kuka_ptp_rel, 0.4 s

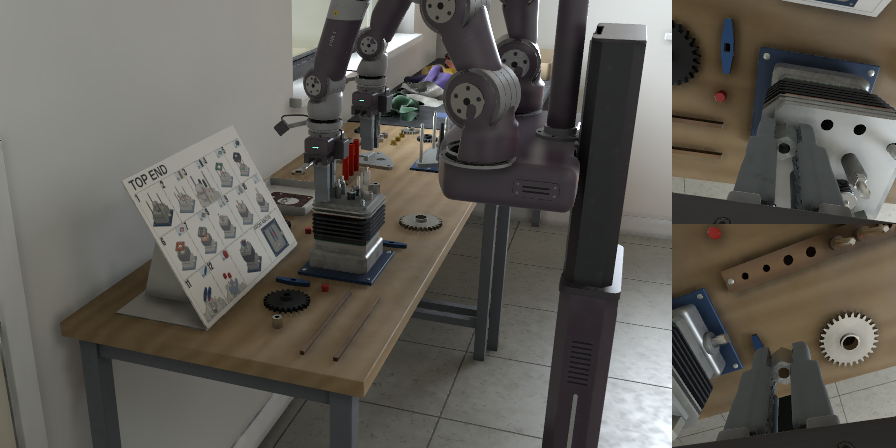R joints -8 3 42 107 0 28 -164, 363 -147 213, 0 0 -100, -15 -99 0, 16. L joints -16 22 27 110 -1 21 -165, 379 98 171, 0 0 -100, -3 -100 0, 16. Torso joints 839. Base. Camera -159 1514 694, 32 -88 -36, -94 -34 0

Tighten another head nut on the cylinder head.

R: PTP_REL {A1 0.05, A2 -0.01, A3 0.01, A4 0.02, A5 0.03, A6 -0.02, A7 -0.08}
R: GRIP(0.0)
L: PTP_REL {A1 -0.30, A2 0.17, A3 -0.09, A4 -0.25, A5 -0.48, A6 0.32, A7 4.11}
L: GRIP(26.2)
